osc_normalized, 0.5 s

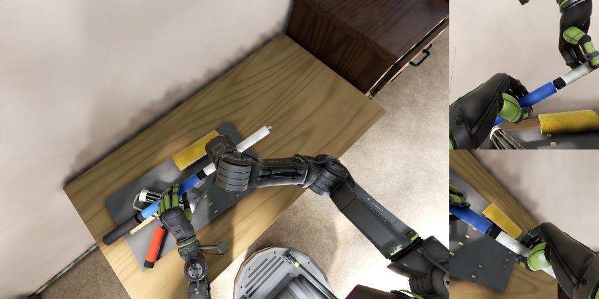R 574 -91 1002, -7 -26 -96, 99 -14 -4, 20, tips 15 30 124, 21 65 125, 5 65 125, -12 63 122, -28 61 109. L 602 64 938, 78 -54 -31, -48 -19 -85, 23, tips 16 -27 124, 21 -65 126, 4 -65 125, -12 -64 121, -27 -63 109. Base. Camera 387 64 1668, 29 -25 -92, -66 -76 0

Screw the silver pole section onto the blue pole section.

[0.001, -0.002, 0.003, 0.000, 0.000, 0.000, 0.17, 0.003, -0.091, 0.009, 0.000, 0.075, 0.004, 0.000, 0.066, 0.004, -0.001, 0.090, 0.007, -0.001, 0.093, 0.001, 0.000, 0.000, 0.000, 0.000, 0.000, 0.000, 0.84, 0.000, 0.000, 0.000, 0.000, 0.000, 0.000, 0.000, 0.000, 0.000, 0.000, 0.000, 0.000, 0.000, 0.000, 0.000, 0.000, 0.000, 0.000]
